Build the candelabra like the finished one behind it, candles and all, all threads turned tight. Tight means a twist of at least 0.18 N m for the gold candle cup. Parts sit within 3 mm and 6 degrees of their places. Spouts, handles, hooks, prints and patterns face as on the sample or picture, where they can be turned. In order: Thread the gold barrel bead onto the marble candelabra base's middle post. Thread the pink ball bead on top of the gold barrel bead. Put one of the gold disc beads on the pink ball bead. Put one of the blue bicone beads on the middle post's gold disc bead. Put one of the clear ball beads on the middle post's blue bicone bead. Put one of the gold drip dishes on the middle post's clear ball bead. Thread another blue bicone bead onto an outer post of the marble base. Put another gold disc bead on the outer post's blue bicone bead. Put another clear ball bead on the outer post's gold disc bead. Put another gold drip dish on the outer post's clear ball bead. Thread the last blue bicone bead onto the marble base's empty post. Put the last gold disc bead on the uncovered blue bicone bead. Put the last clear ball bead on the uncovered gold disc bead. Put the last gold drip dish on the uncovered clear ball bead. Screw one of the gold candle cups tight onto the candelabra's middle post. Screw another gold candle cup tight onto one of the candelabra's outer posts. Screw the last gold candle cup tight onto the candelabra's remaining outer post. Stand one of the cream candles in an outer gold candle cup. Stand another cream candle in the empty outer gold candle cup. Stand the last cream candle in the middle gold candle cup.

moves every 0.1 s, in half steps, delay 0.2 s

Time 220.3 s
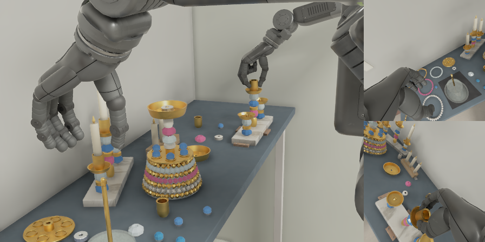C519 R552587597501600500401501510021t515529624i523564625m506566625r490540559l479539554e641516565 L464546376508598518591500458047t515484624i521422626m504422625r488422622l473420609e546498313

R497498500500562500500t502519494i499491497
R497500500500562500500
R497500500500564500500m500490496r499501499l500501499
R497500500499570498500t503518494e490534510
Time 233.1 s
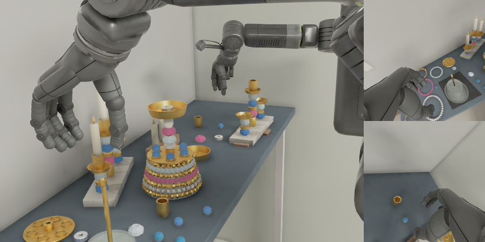C519 R523595610500600499480501598054t515513625i524581626m506581625r490540564l478539559e608547570 L464546376508598518591500458047t515484624i521422626m504422625r488422622l473420609e546498313

R433568531501474502500
R449558522501478502500
R465542514503484500500
R483522508
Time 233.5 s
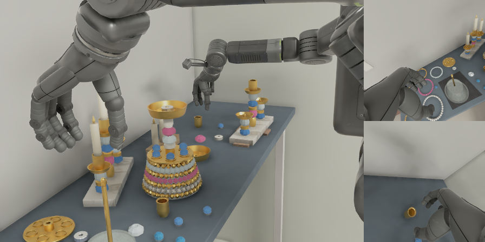C519 R508610616501600499463501593054t515513625i524581626m506581625r490540566l478539560e593554567 L464546376508598518591500458047t515484624i521422626m504422625r488422622l473420609e547498313

R495508504501498502500
hold
hold
hold
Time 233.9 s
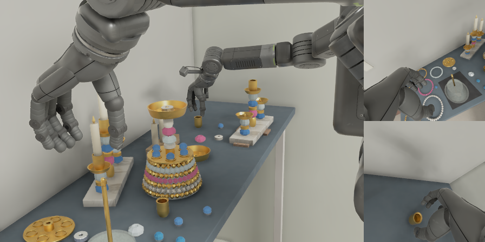C519 R504614618500600500459500591054t515513625i524581626m506581625r490540566l478539560e587556565 L464546376508598518591500458047t515484624i521422626m504422625r488422622l473420609e546498313

hold
R500520497t500505500i499494500m500495501
R500538497t500511500i499489500m500489501
R500544497t500511499i500487499m500488500
R500532500t500512500i500492500m500488500
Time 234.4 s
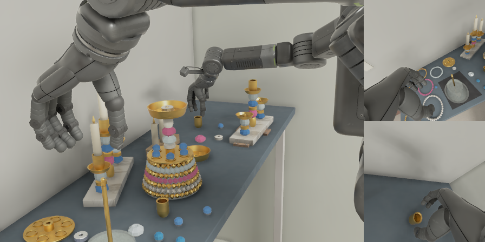C519 R505615618500600500459500591052t515514625i524580626m506580625r490540566l478539560e588557565 L464546376508598518591500458047t515484624i521422626m504422625r488422622l473420609e546498313

R500518500500498500500t500504500i500494500m500494500
R500504500t500503500i500496500m500496500
R500498500500498500500t500502499i500498499m500498499
R500498500500498500500t501509498i500497499m500496499r500500498l501500498
